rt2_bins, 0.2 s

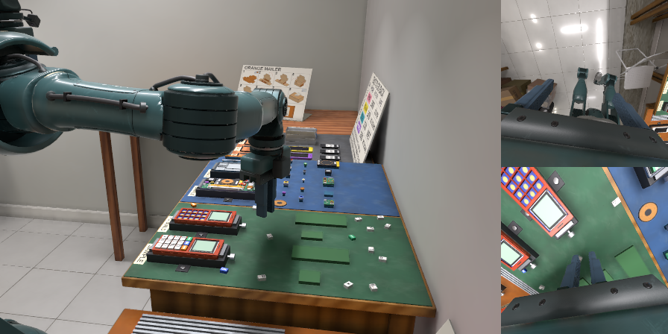R 356 -484 53, 0 0 -100, 99 -12 0, 18. L 313 162 270, 0 0 -100, 0 -100 0, 110. Base. Camera -349 -828 428, 83 44 -34, 47 -88 0

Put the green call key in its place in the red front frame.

0 141 89 127 128 128 90 214 128 128 128 128 128 128 0 128 128 128
